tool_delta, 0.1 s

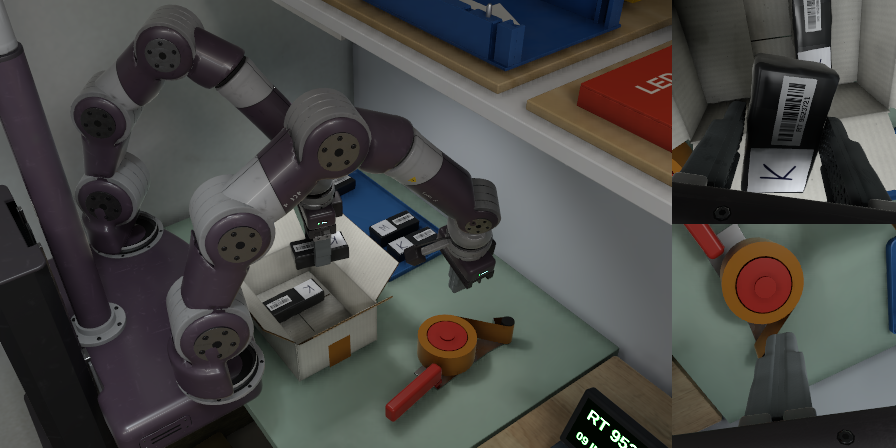R 173 824 869, 0 95 30, -43 -27 86, 0. L -68 835 989, -2 99 11, -28 -11 95, 57. Base. Camera 1027, -3 62 78, 100 4 0

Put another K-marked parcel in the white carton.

R500500500 L521461526510504471495
